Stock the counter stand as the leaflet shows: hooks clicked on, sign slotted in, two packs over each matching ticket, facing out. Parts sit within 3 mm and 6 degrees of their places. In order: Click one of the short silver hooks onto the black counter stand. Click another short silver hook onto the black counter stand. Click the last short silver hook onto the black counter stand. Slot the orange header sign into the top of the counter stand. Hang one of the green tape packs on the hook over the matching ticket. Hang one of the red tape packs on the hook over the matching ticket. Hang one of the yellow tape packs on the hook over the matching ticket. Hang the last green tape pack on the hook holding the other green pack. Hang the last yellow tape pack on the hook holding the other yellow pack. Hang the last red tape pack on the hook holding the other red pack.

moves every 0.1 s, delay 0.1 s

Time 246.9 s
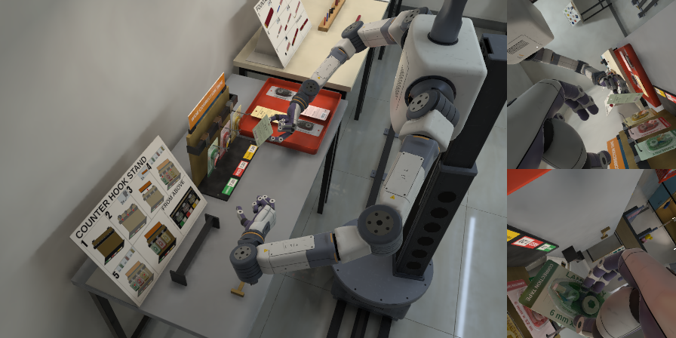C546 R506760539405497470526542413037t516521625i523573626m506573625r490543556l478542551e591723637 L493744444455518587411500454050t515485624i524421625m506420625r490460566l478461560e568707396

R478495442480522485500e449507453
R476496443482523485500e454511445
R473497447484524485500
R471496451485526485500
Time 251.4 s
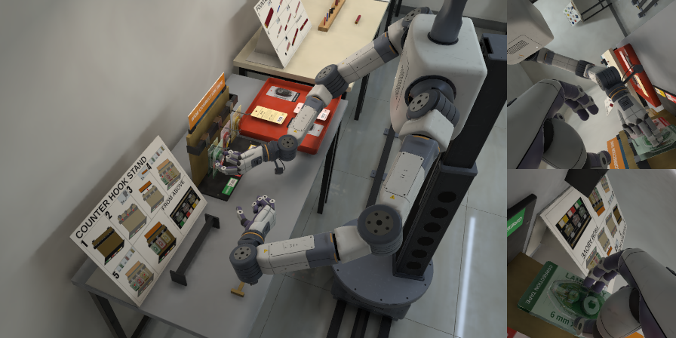C546 R469765511408508538462501408041t514518625i523574626m506574626r490543556l478542551e567735581 L493744444455518587411500454050t515485624i524421625m506420625r490460566l478461560e568707396

Rr501497503l501497503
Rt500497500i500503500m500503500r500498506l500499504
Rt501500500r500499504l500499503
Ri500499500m500499500r500500503l500500506
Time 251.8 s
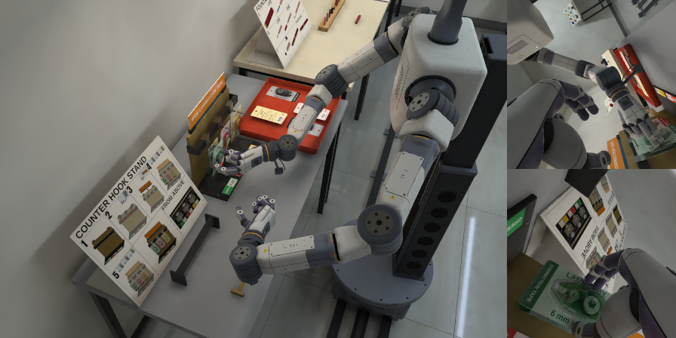C546 R469765511408508538462501408052t514513625i523580626m506580626r490540559l478540553e567735581 L493744444455518587411500454050t515485624i524421625m506420625r490460566l478461560e568707396

Rr500500502
R501500500r500500502
Rr500500502
R505500498r500500502
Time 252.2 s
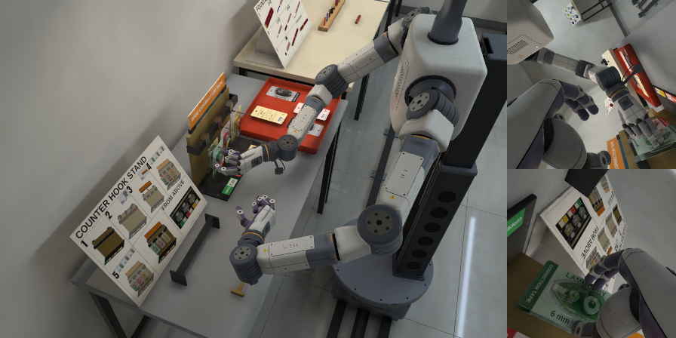C546 R469765511408508538462501408051t515514625i523579626m506579626r490540563l478539559e567735581 L493744444455518587411500454050t515485624i524421625m506420625r490460566l478461560e568707396

R510500496r500500502
R518500493t500499500i500501500m500501500r500500502
R524500491500501499500
R528499491499504494500t500494500i500506500m500506500e505506501
